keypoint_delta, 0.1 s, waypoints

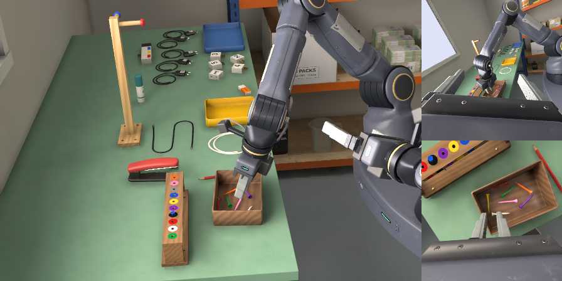R 17 851 1219, -28 95 12, 39 0 92, 19. L 227 593 1015, -44 7 89, 83 41 38, 110. Camera 1789, -3 50 86, 100 7 0

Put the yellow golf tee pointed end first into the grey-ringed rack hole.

R442506519551510481544510475 L500500500500501501500500501
